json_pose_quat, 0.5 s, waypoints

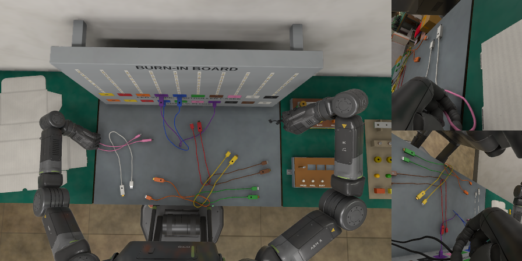R 482 -379 337, 45 23 -86, -76 61 -23, 0, tips 18 40 107, 19 51 109, 6 45 62, -10 44 55, -22 42 51. L 427 364 3, 22 -26 -94, 77 64 0, 0, tips 16 -42 107, 19 -51 108, 7 -45 63, -10 -43 56, -22 -42 51. Base. Camera 308 -67 1275, 13 -1 -99, 1 -100 1
{"right": {"position": [0.482, -0.379, 0.337], "rotation": [0.262, -0.439, 0.859, 0.003], "gripper": 0.000, "thumb": [0.018, 0.040, 0.107], "index": [0.019, 0.051, 0.109], "middle": [0.006, 0.045, 0.062], "ring": [-0.010, 0.044, 0.055], "little": [-0.022, 0.042, 0.051]}, "left": {"position": [0.427, 0.364, 0.003], "rotation": [0.157, 0.420, 0.891, -0.075], "gripper": 0.000, "thumb": [0.016, -0.042, 0.107], "index": [0.019, -0.051, 0.108], "middle": [0.007, -0.045, 0.063], "ring": [-0.010, -0.043, 0.056], "little": [-0.022, -0.042, 0.051]}, "base": [0.000, 0.000, 0.000]}

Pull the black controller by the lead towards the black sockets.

{"right": {"position": [0.388, -0.321, 0.213], "rotation": [0.177, -0.369, 0.911, 0.052], "thumb": [0.021, 0.059, 0.094], "index": [0.023, 0.033, 0.095], "ring": [-0.010, 0.043, 0.056], "little": [-0.021, 0.041, 0.051]}, "left": {"position": [0.427, 0.365, 0.004], "thumb": [0.020, -0.055, 0.098], "index": [0.023, -0.038, 0.099], "little": [-0.021, -0.041, 0.052]}}
